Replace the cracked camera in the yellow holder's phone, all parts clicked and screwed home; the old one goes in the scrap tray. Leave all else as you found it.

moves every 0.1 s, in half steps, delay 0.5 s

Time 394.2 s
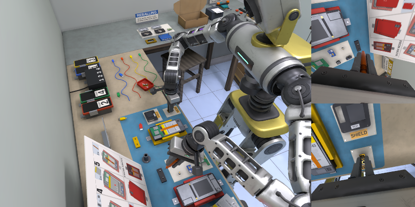C545 R510702437500600500465500594010e527643507 L506675344455589503412455511014e579632289

R483468455e465498455
R475484431
R470496415
R467502408
R468502406
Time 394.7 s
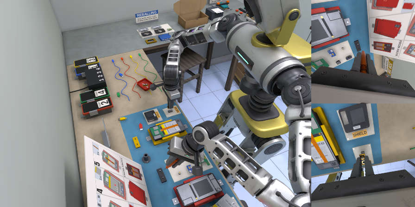C545 R510694436500600500465500594010e525641507 L506675344455589503412455511014e579632289

R468500406
R468502409
R469504416
R473508430
R484520458
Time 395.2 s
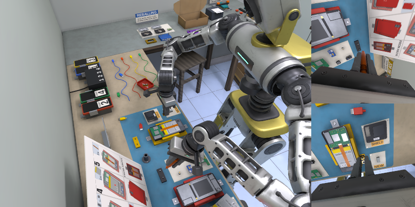C545 R503690417501600500465500594010e515643488 L506675344455589503412455511014e579632289

R493530483
R497526496
R500516500
R502508501
hold
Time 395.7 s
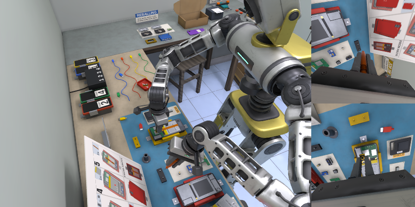C545 R495691394501600500465500594010e510642464 L506675344455589503412455511014e579632289

hold
hold
hold
hold
hold
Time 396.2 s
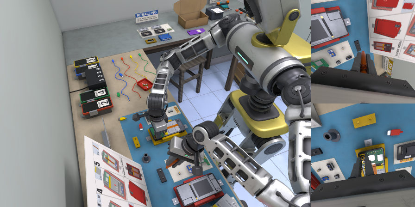C545 R494696391500600500465500594010e511644461 L506675344455589503412455511014e579632289

R500502500
R500506500
R500508500
R500510500
R500514500
R499518502
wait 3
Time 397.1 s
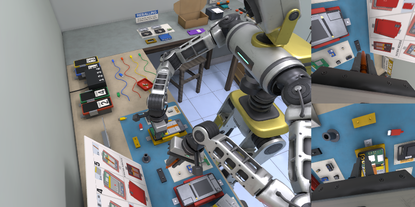C545 R494697391500600500465500594010e511644462 L506675344455589503412454511014e579632289

R500512500
R500508500
R500502500
R500498500
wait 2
R500498500500498500513
hold
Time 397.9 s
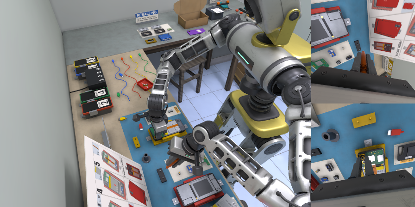C545 R494697391500600500465500594010e511644462 L506675344455589503412455511014e579632289

hold
hold
hold
hold
R500496500
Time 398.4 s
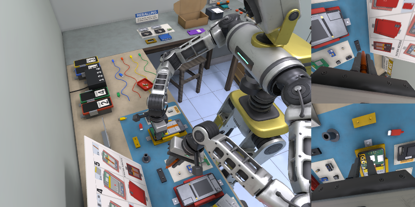C545 R494697391500600500464500593023e511644462 L506675344455589503412455511014e579632289

R500486500
R500476500500490500500
R500468500500476500500
R497468505500468500520
R495474513500466500500
R493484521500466500500
R493492530500466500500
R490498536500464500500
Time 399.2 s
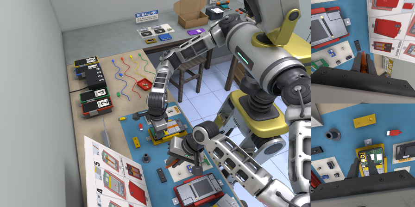C545 R494694391500600500461500592023e510643462 L506675344455589503412455511014e579632289

R489500539500464500500
R489502539500466500500
R489502539500466500500
R490502537500464500500
R491502538500464500500
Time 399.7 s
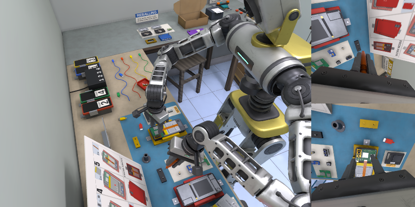C545 R493688396500600500434500575043e508638467 L506675344455589503412455511014e579632289

R490502540500466500500
R489500539500466500500
R490500537503464499500
R489502539503464499500
R489502539500466500500
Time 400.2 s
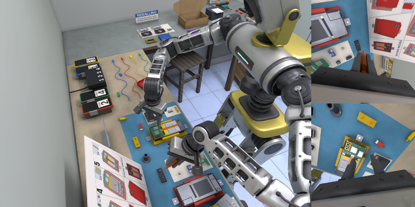C545 R490688407500600499413500548043e508636477 L506675344455589503412455511014e579632289

R490500537500466500500
R490500537500464500500
R490502537500464500500
R492508532500466500500
R495518522500466500500
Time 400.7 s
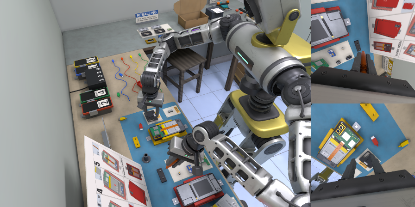C545 R487689418500600501401500517043e509633486 L506675344455589503412455511014e579632289

R496524512500468500500
R497524505500476500500
R499518502500484500500
hold
hold
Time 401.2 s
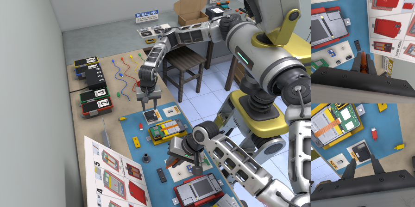C545 R484690428500600500401500483043e511630494 L506675344455589503412455511014e579632289

hold
hold
hold
hold
hold
